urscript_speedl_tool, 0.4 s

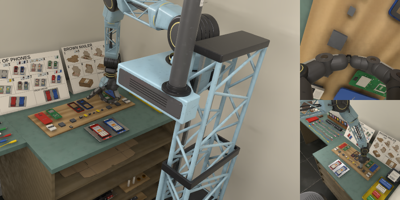R -129 992 1696, -2 100 1, -94 -2 34, 2, tips 0 -15 158, 30 118 163, 0 10 160, -30 121 160. Camera 1022, 7 49 87, 99 -13 0

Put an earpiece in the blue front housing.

speedl(in_tool([0.145, -0.077, -0.066, -0.01, -0.02, 0.41]), a=5)
rq_move(255)
set_thumb([0.000, 0.000, 0.000])
set_index([0.000, 0.000, 0.000])
set_middle([0.000, 0.000, 0.000])
set_ring([0.000, 0.000, 0.000])
